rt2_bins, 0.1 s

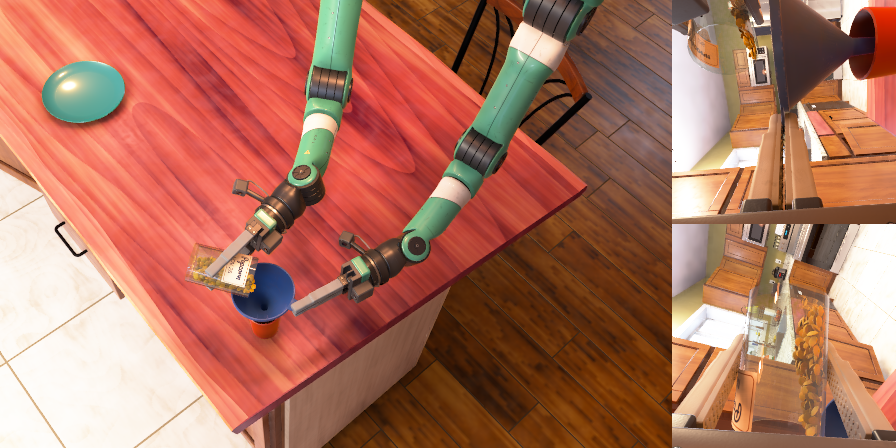R 618 -126 229, 98 -20 -5, -9 -19 -98, 68. L 571 17 165, 86 -51 0, 0 0 -100, 2. Base. Camera 1049 264 1355, -48 -19 -86, -47 88 6

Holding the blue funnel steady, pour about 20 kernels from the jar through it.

0 127 131 132 110 122 128 53 128 128 128 128 128 128 246 128 128 128
